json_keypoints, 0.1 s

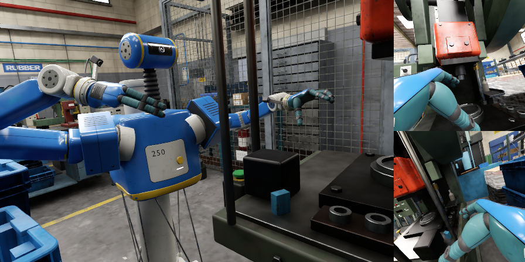R 386 -143 276, 8 87 -49, 100 -8 2, 96, tips 15 -12 123, 21 106 124, 4 106 125. L 453 388 205, 70 -49 -52, -69 -27 -67, 96, tips 15 12 123, 21 -106 124, 4 -106 125. Base. Camera 921 -354 309, -84 51 -17, 53 84 -9
{"right": {"points": [375.9, -247.3, 334.3, 327.8, -138.2, 274.8, 443.4, -147.5, 277.3], "thumb": [15.0, -12.0, 123.1], "index": [21.2, 105.6, 124.3], "middle": [4.0, 106.3, 125.3]}, "left": {"points": [369.2, 447.5, 267.9, 412.5, 372.5, 166.6, 493.0, 404.3, 243.8], "thumb": [15.1, 11.9, 123.1], "index": [21.2, -105.6, 124.2], "middle": [4.1, -106.2, 125.3]}, "base": [0.0, 0.0, 0.000]}

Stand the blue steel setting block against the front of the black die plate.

{"right": {"points": [375.5, -245.3, 335.1, 327.5, -136.4, 275.1, 443.1, -145.7, 277.9]}, "left": {"points": [368.6, 449.4, 267.2, 412.0, 374.0, 166.2, 492.5, 406.2, 243.4]}, "base": [-2.2, 21.4, -0.092]}
